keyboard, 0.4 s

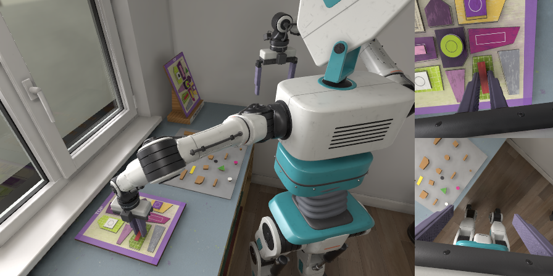R 259 439 935, 0 100 0, 98 0 20, 128. L -279 800 518, 1 100 0, 97 -1 -26, 17. Base. Camera 1590, -2 59 81, 100 4 0

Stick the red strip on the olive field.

L> z12
